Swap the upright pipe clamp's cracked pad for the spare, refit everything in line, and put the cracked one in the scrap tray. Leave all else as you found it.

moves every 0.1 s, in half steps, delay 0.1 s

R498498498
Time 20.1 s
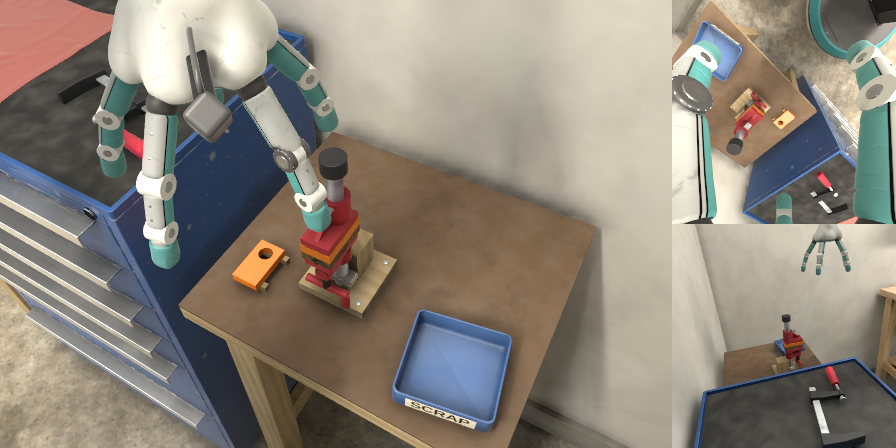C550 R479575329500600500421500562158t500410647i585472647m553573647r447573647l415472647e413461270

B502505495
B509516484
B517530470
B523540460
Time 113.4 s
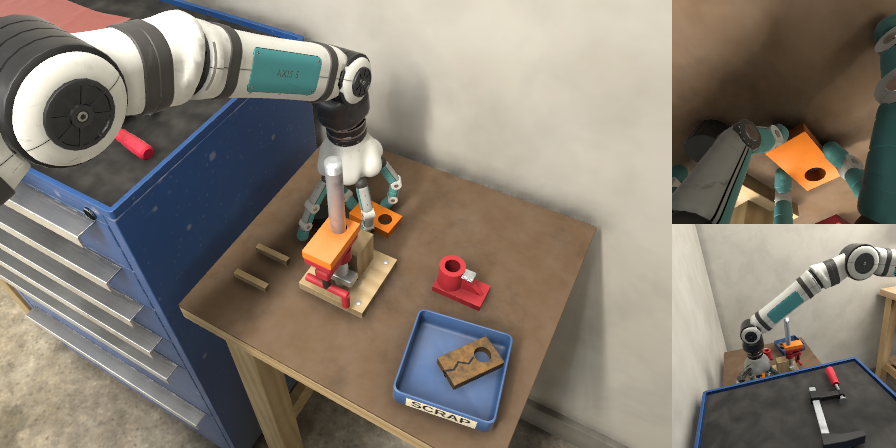C550 R502678410507600495581492443051t500492646i602467637m528537648r472537648l398467637e441567343

Rt500500502r507496499
Rt500502501
R498502499t500504500
hold
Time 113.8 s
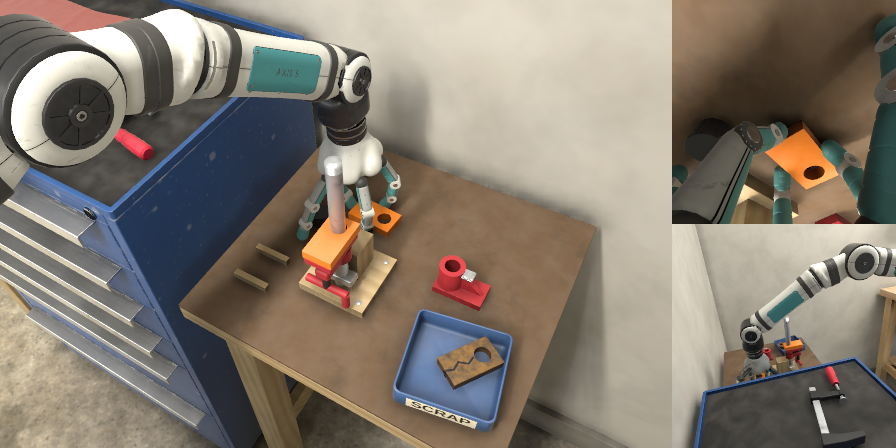C550 R502677410507600495581492443050t500492648i602467637m528536648r472535648l398467637e441567343

hold
R502476496500496500500
R505446494500490500500
R514414489500476500500t500502496
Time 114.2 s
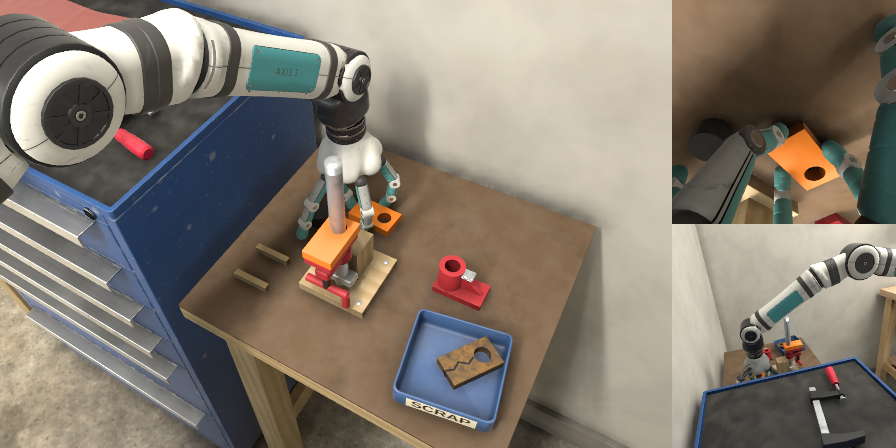C550 R502676410507600495582492443050t500493648i602467637m528536648r472536648l398467637e441566342

R519398485500462500500t500498497
R518386487500454500500t500495498
R512380490500450500500t500500495
R505378494500450500500t500504495m493498499r507498499
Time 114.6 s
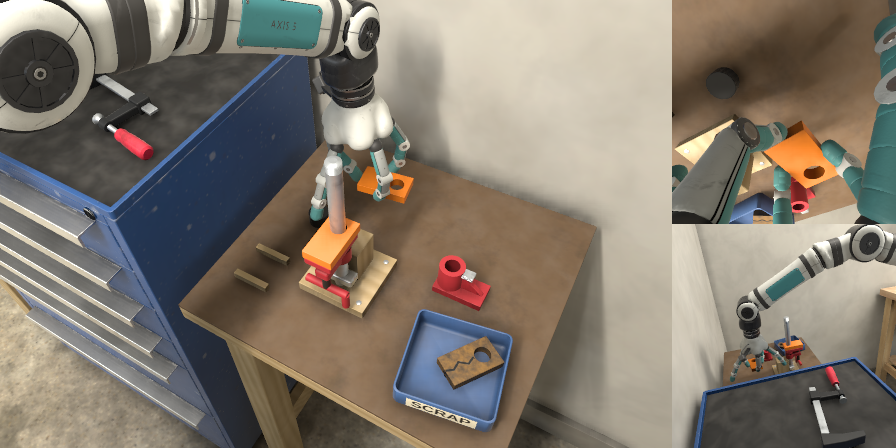C550 R506655408508600497594492466050t500490646i602467637m528535648r472534648l398467637e440553338

R503378495499450502500t500507498
R504378493499450502500
R504382488499450502500
R495394470499448502500t500505501
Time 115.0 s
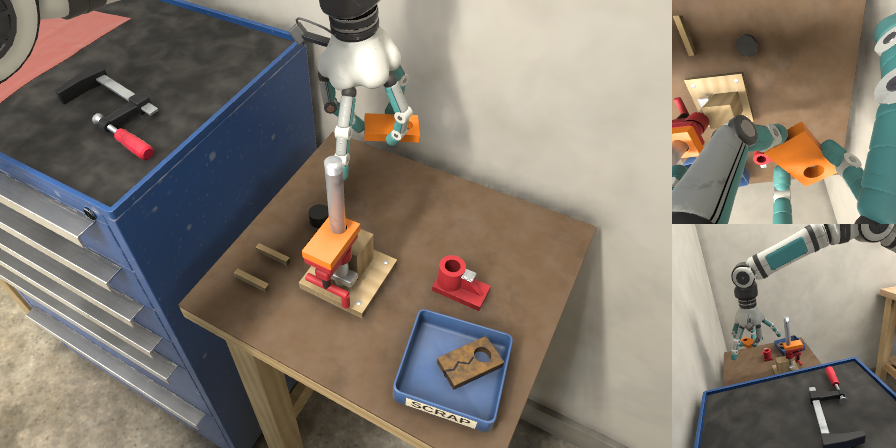C550 R507629407508600500600492504049t500492645i602467637m528535648r472535648l398467637e437541333

R484414447500444500500t500508499m493497499r507497499
R473442420500444500500t500510498
R463468399499446502500
R460486388499450502500t500508495m493495498r507495498
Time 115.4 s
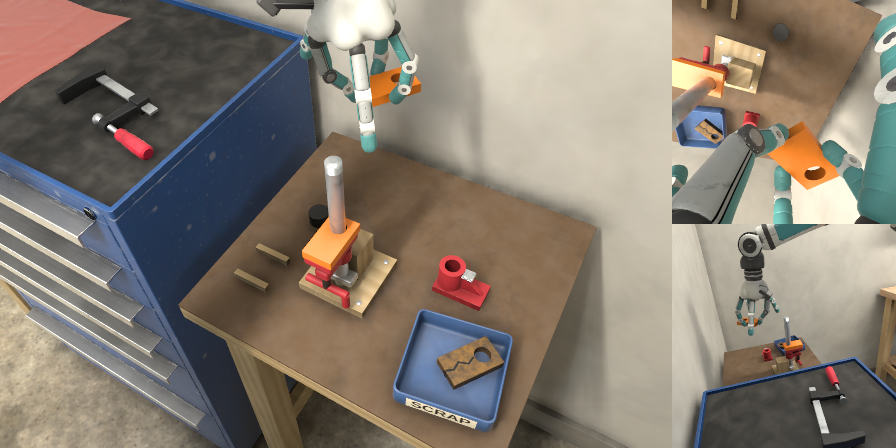C550 R504611397507600503590492544049t500494647i602467637m528537648r472536649l398467637e431525322

R458492387499450502500t500505494m493494498r507494498
R458492387497450501500
R461492394497454501500
R469494415499464502500
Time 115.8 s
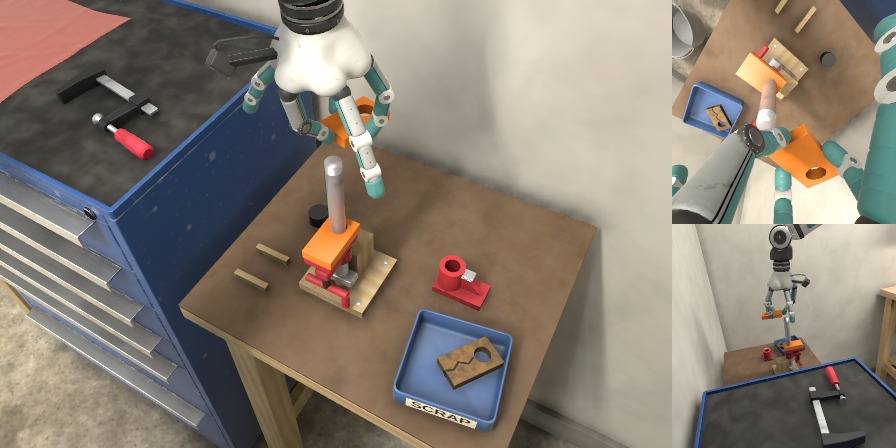C550 R495608373505600505567493574048t500496645i602467637m528537648r472536649l398467637e420510306

R478496440499474502500
R488498470498486499500
hold
R499498497499500502500
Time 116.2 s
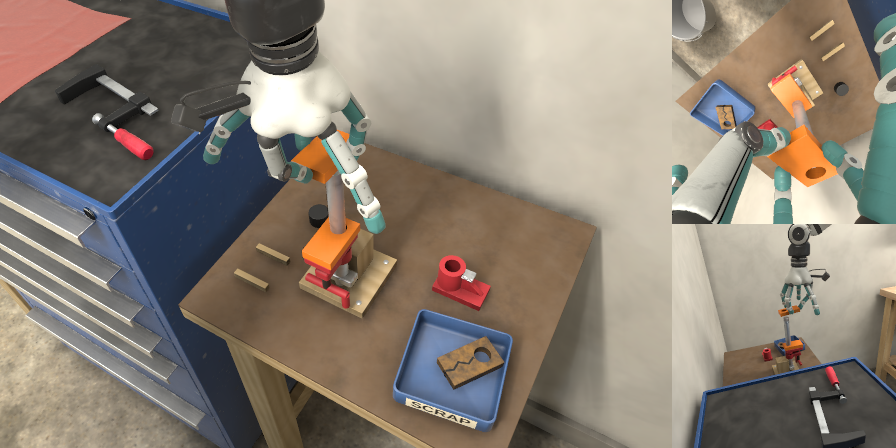C550 R490608360504600506550493586048t500496644i602467637m528537648r472536649l398467637e414505298

hold
R499498497
hold
hold
R497506496507500495500
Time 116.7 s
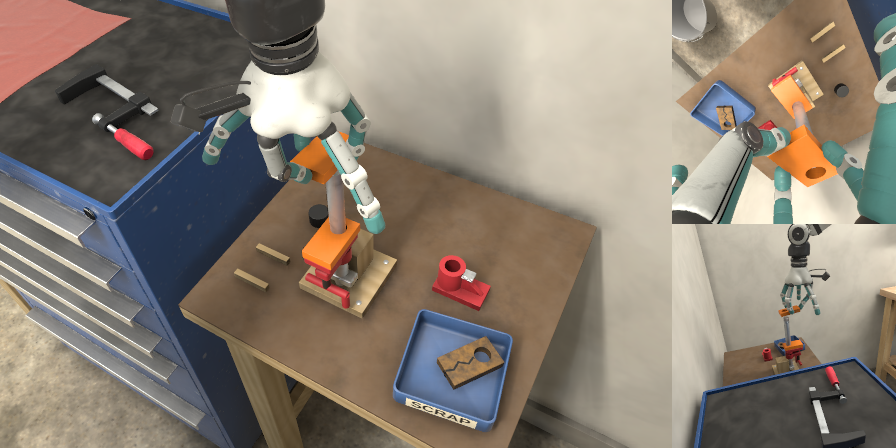C550 R490608360503600505550494586048t500496644i602467637m528537648r472536649l398467637e414505298

R496514494512500490500
R496514491512500490500
R496514491511500492500
R496514494507500495500
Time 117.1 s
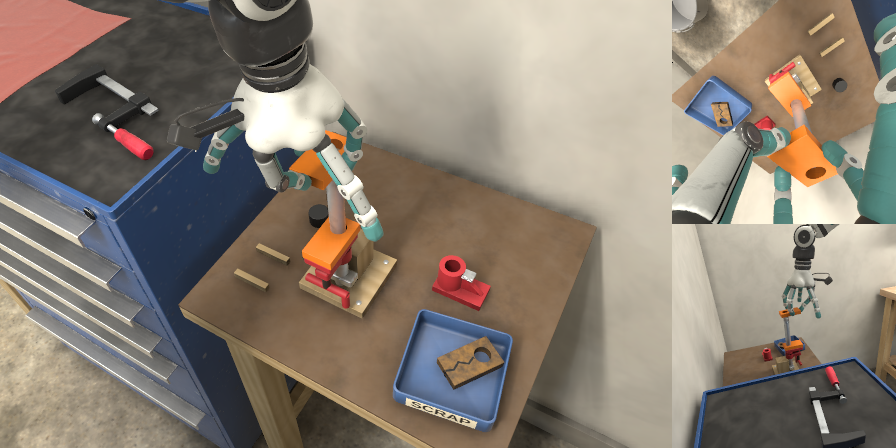C550 R489610359508599511549486586048t500496644i602467637m528537648r472536649l398467637e412504295

R500514496
R501514498
R499514497
hold
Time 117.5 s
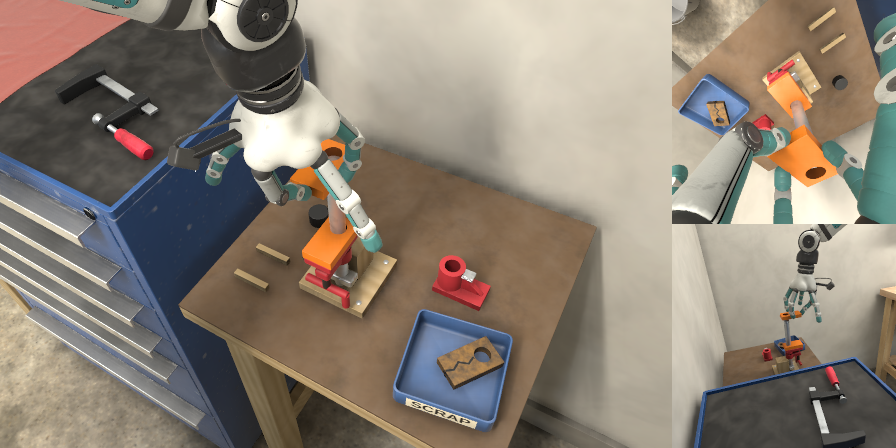C550 R489614359510598514549482585048t500496644i602467637m528537648r472536649l398467637e412504295

R499500497
hold
hold
R499518497
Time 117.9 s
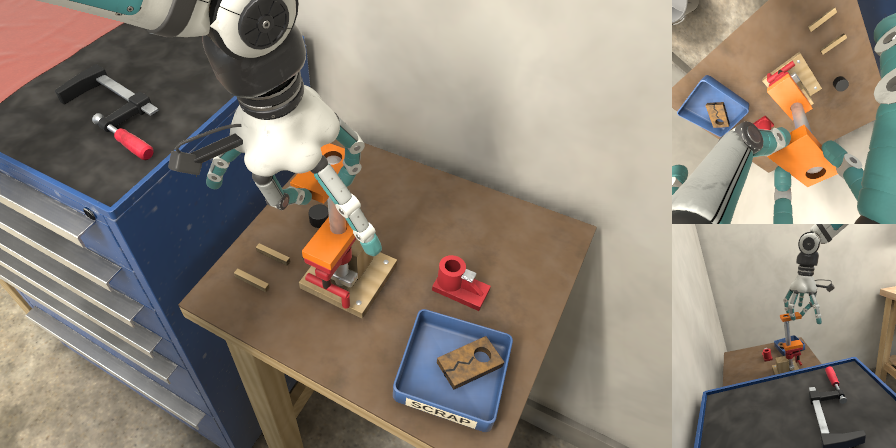C550 R489615359510598514549482585048t500496644i602467637m528537648r472536649l398467637e412504295

R500538496
R500552496
R499558497
R497560496
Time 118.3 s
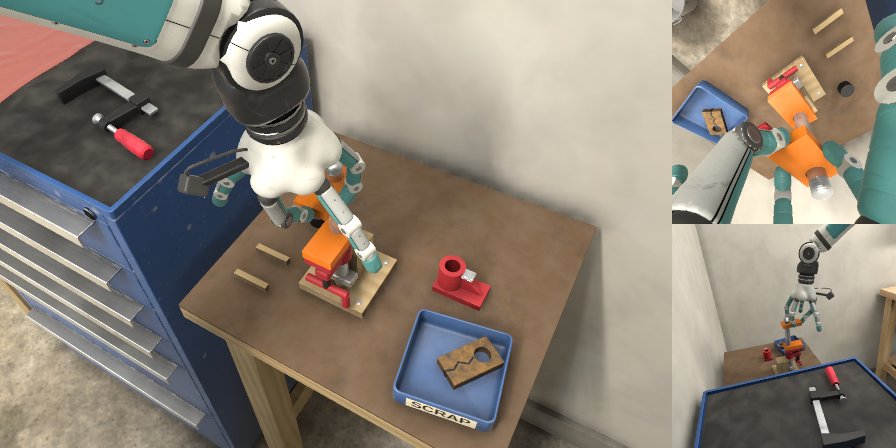C550 R489624359510598514549483585048t500496644i602467637m528537648r472536649l398467637e415505297

R499560497
R499560497
R499558497
R499544497
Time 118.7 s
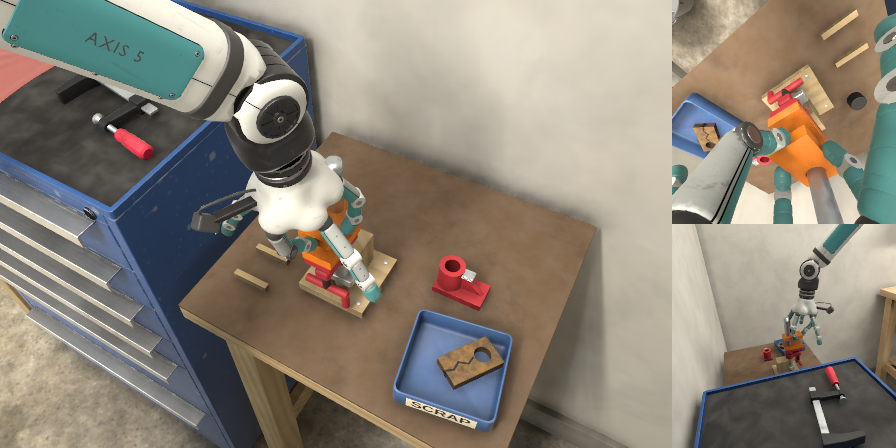C550 R489638359510598514549483585048t500496644i602467637m528537648r472536649l398467637e421509302

R499528497
R499512497
hold
hold
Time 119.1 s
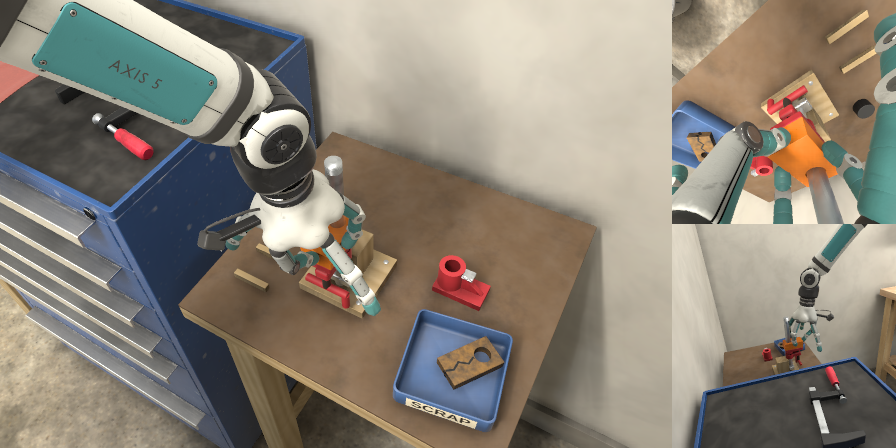C550 R489644359510598514549482585048t500496644i602467637m528537648r472536649l398467637e424511304

Rt500496503m507510500r493510500
Rt500494504m510514501r490514501
Rt500492505m510514501r490514501
Rt500498501m508511499r492511499
Rt500502499m502503498r498504498
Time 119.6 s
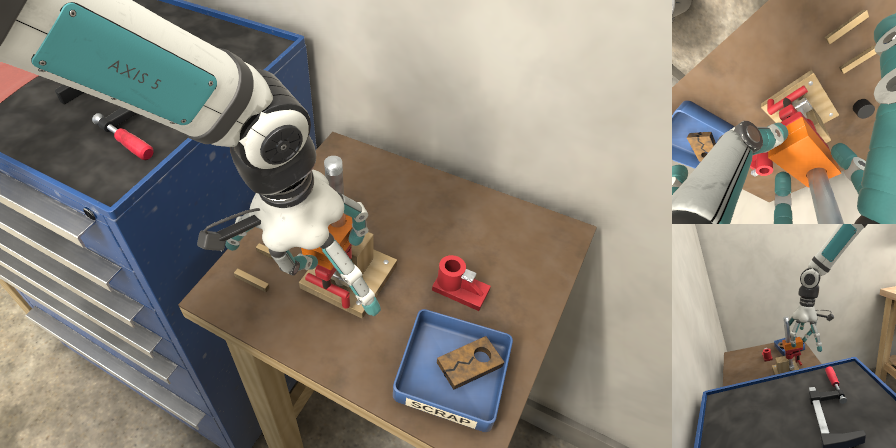C550 R489644359510598514549482585070t500491647i602467637m536548649r464547650l398467637e424511304

Rt500504498m499499498r501500498
Rt500503498
Rm498499499r502499499
hold
hold
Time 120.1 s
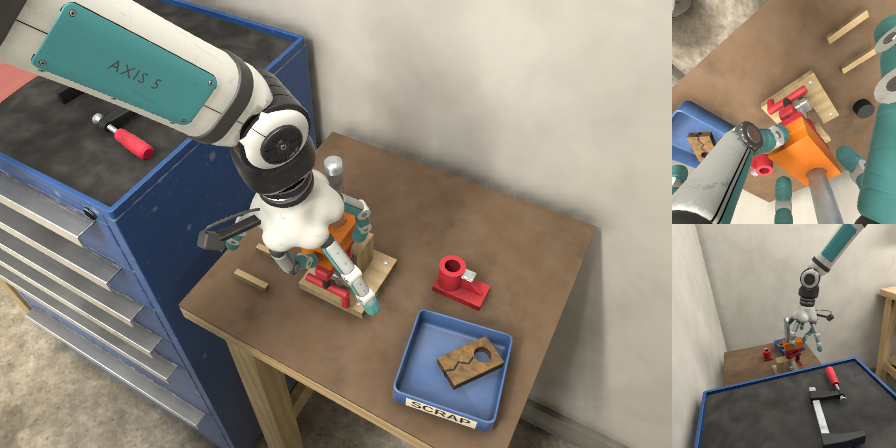C550 R489644359510598514549482585070t500494645i602467637m537550647r464550647l398467637e424511304

R496482494t500478502i507497495m486481500r514481499l492498495
R495460488t500466503
R496426491500494500500t500472501l494498495
R498400495497488501500t500486499i505498496l496498496
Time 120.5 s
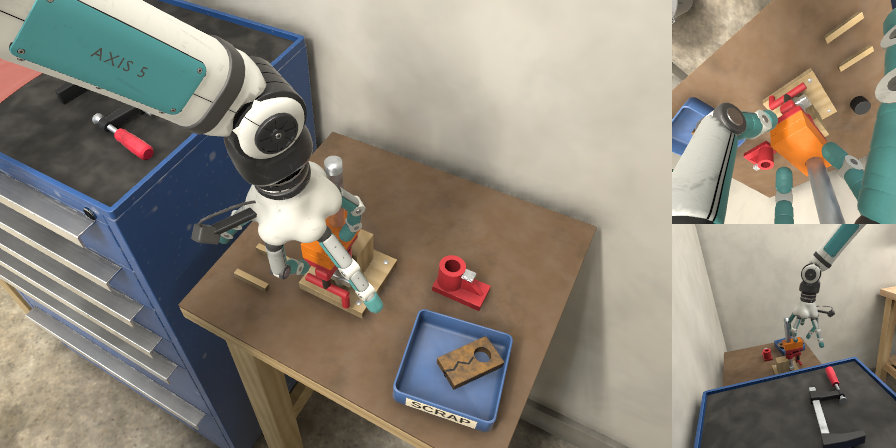C550 R488638357510598514548482586062t500470648i608465633m526535647r475535647l391465632e422510302

R499384497496484503500i504499497r502497500
R503382499496482504500
R520394505494478504500i501500499
R541418512495476502500
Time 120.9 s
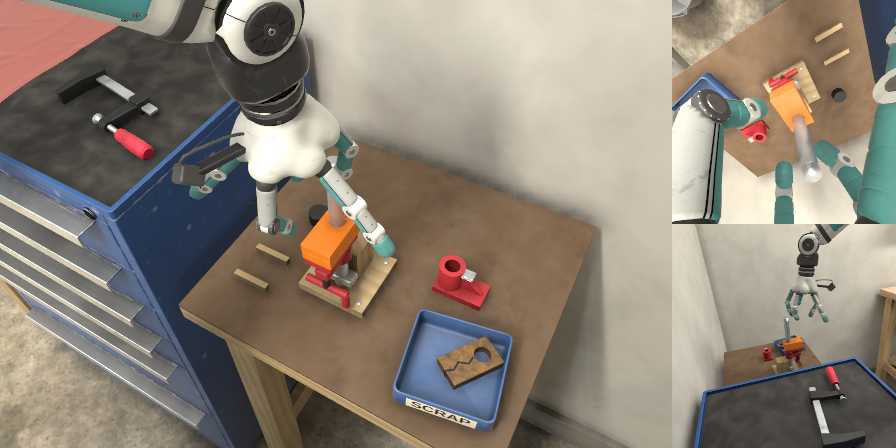C550 R489613357507599513537485592060t500463647i613463629m523531647r478531646l388463629e413504295

R569468519495478502500
R591516523495480502500i502500498
R605546528495480502500i503499497l499500500
R606554529495480502500
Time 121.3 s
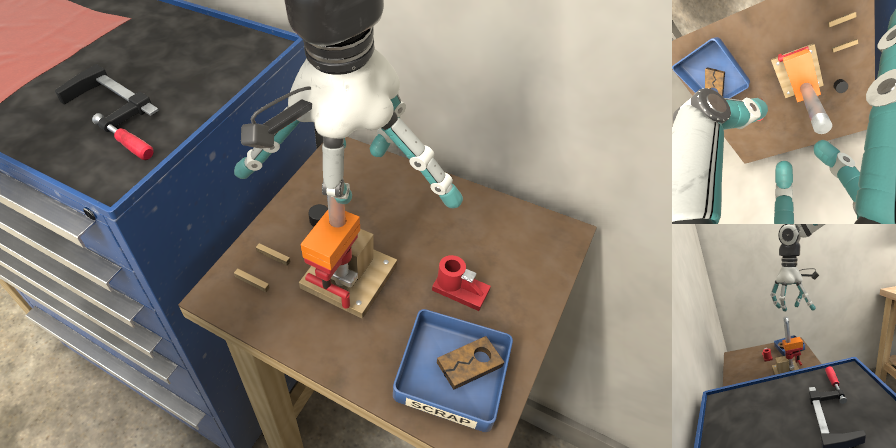C550 R505609362503600509522490597059t500463647i610464631m523531647r478530647l388463629e422509300

R605558528496482500500
R601560526498482499500
R589574524498480499500
R574590521496480498500
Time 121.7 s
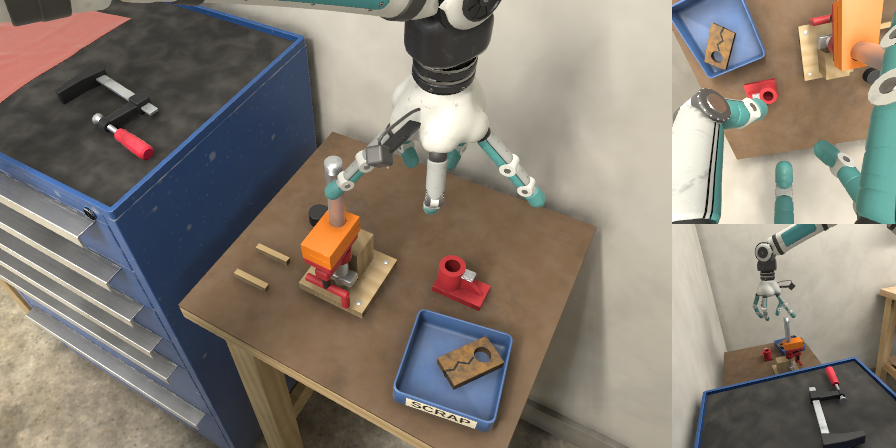C550 R527622369500600506507494600059t500463647i611464630m523531647r478530647l387463629e442527311

R549606513495480497500
R524616505495480497500
R506618501496480498500
R500612500496482498500
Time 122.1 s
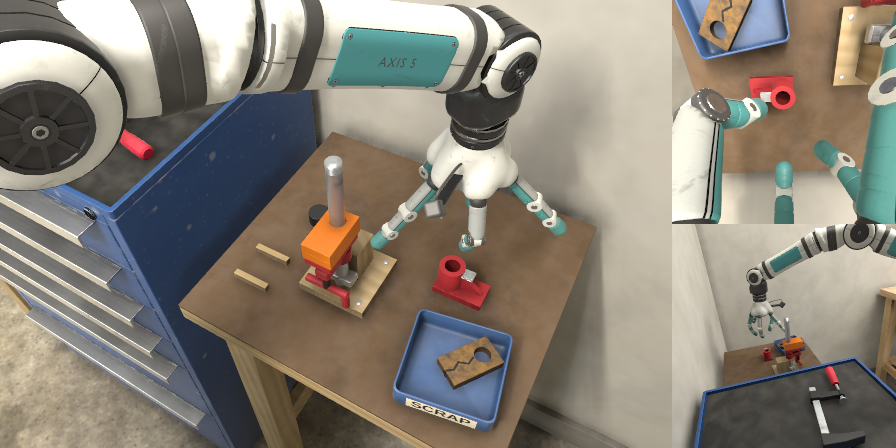C550 R537646371500600502492498600059t500463647i611464630m523531647r478530647l387463629e454548318

R498588499496488498500
R498562499498492499500
R498528499
R496508498501498498500
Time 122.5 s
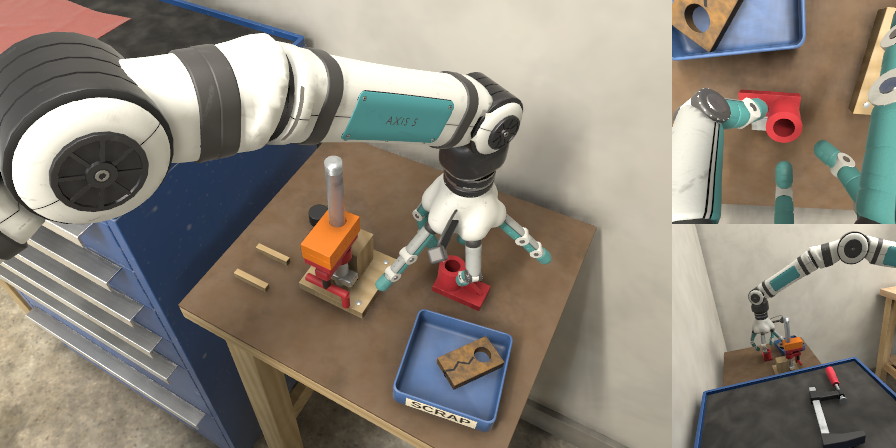C550 R537664371500600500483500598059t500463647i611464630m523531647r478530647l387463629e458559321

hold
hold
hold
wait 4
R499516497t500504500i501500499m498497500r502497500
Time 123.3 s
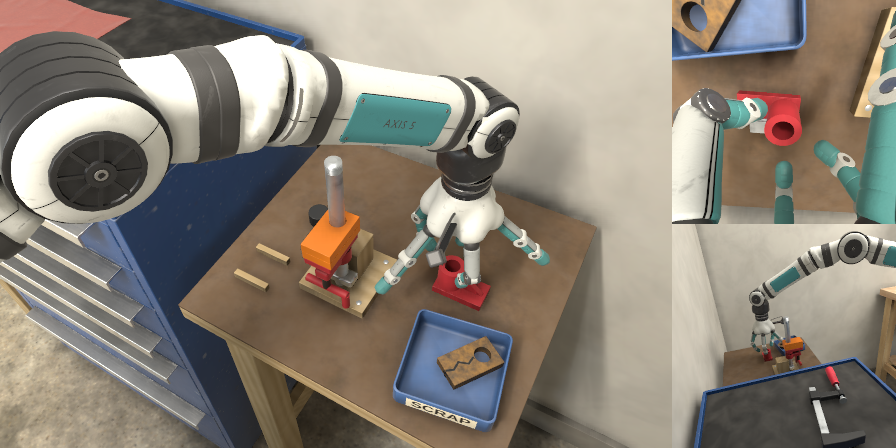C550 R536664371501600500482500598059t500463647i611464630m523531647r478530647l387463629e458559321

R499536497499502502500t500505500m497496500r503496500
R501540498t500505500m497496500
R501530498t500505500m497496500r503496500
R499514497t500505500m497496500r503496500
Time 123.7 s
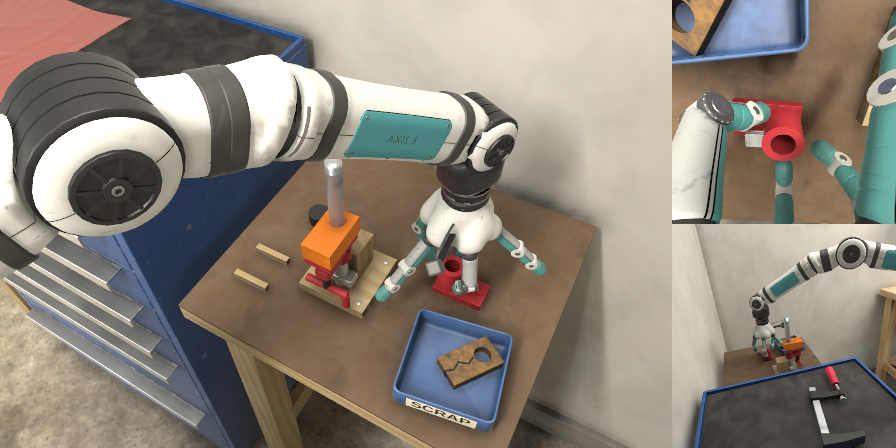C550 R537670371500600499483501599051t500467647i610464631m520528647r480527647l387463629e459564322

Rt500505500m497496500r503496500
Rt500505500m497496500r503496500
Rt500505500m497496500r503496500
Rt500505500m497496500r503496500
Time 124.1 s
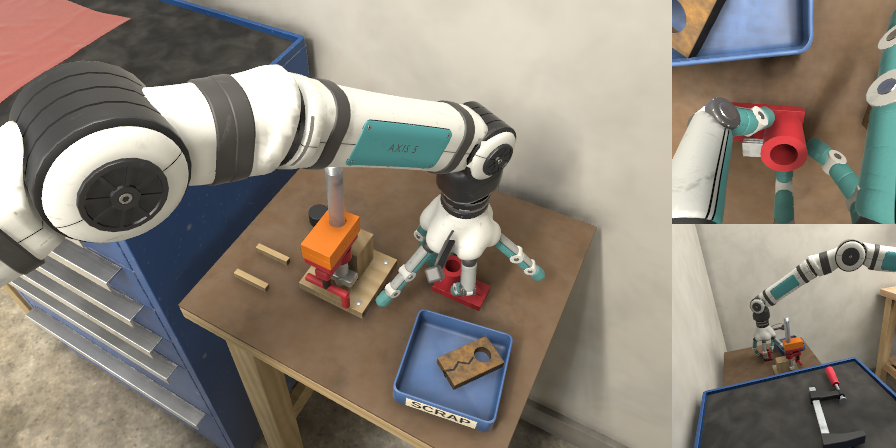C550 R537672371500600500483500599040t500473647i610464632m517523647r483523647l387463629e459565322

Rt500500499m497496500r503496500
Rt500499500m497495500r500499500
Rt500506498m497497498r503496498
Rt500517493i500500499m493491494r507490494l503501503
Rt500525486i497501503m489485489r512484489l506502505
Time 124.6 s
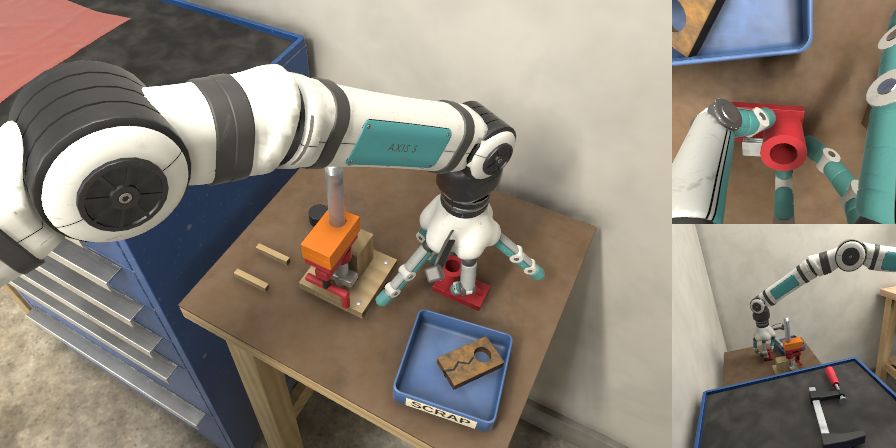C550 R537672371500600500483500599034t500474647i610464632m514519647r485520647l387463629e459565322

R498494499t500519490i494502505m491487492r510486492l506502505
R498470499502504501500i494502505l506502505
R498440499502510501500t500519490i494502504m491486492r509484491l506502505
R501412498500526500500t500521488i495501503m490485490r511482489l506502505
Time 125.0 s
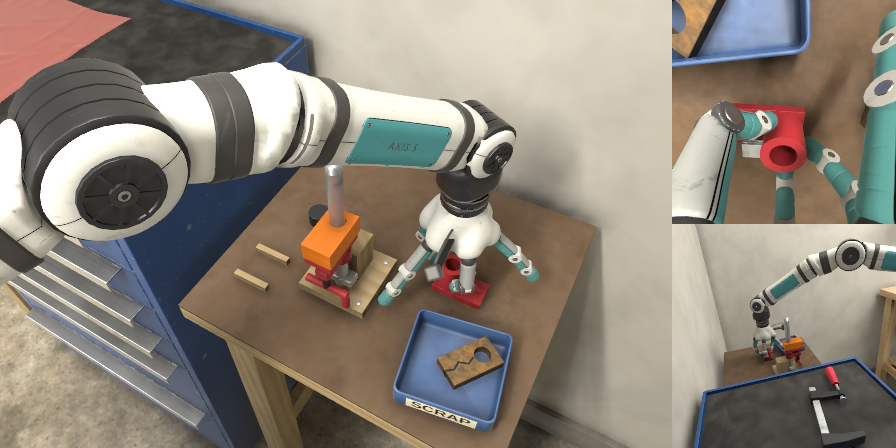C550 R536671371499600500484500599031t500477646i605466636m513519646r486520647l393465634e459564321

R499392497498544499500t500524486i497501502m489483489r512480488l506502504
R498382499500552500500t500525485i494502503m488482488r512480487l506502504
R496380500500556500500i494502504l505502503
R486384497500558500500l506502504
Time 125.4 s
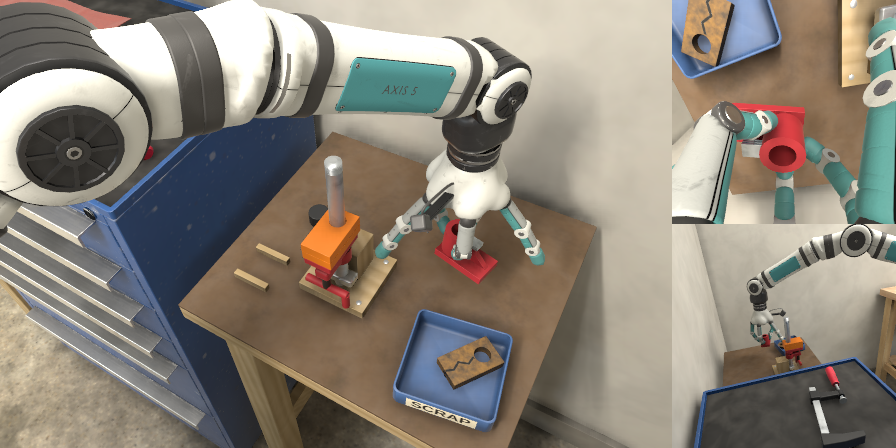C550 R537649371500600500513500599031t500477646i599468640m513519646r486520646l401467640e455552319

R470390498500558500500i495502503
R445400499499558502500i497501501m489483489l504501502
R427410499499558502500
R413418499499558502500i498500500r512480487
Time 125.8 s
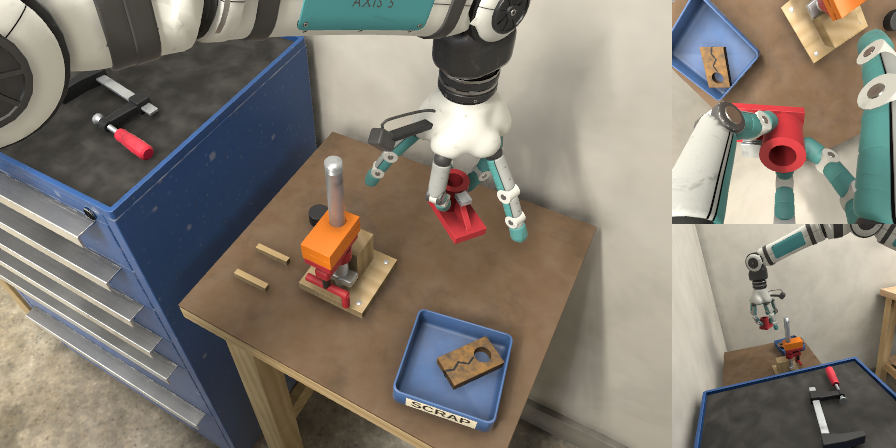C550 R530626371500600500554500584031t500477646i592470644m513519646r486520646l406469643e448537316

R409424499500556500500i497501501l502501501
R411428500500554500500
R416432498499552502500
R429444498499546502500
